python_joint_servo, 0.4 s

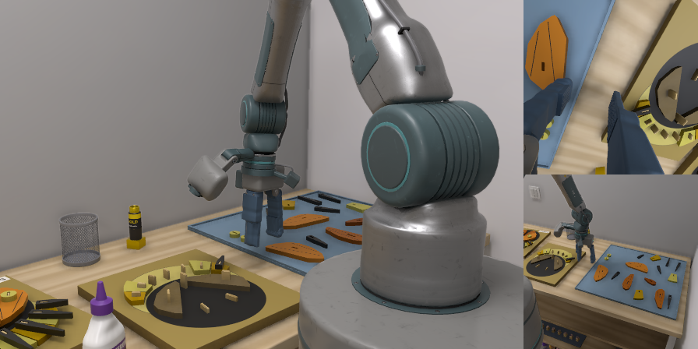R joints 3 35 119 11 28 -36, 493 1 67, -3 9 -100, -40 91 9, 59. Torso joints 281. Base. Camera -499 519 472, 85 -46 -24, -47 -88 0
arm.servo_j([0.046, 0.614, 2.073, 0.194, 0.489, -0.627])
arm.gripper.move(0.059)
torso.move(0.281)
base.move(0.000, 0.000, 0.000)

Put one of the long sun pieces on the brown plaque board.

arm.servo_j([0.238, 0.634, 2.026, 0.188, 0.505, -0.481])
arm.gripper.move(0.066)
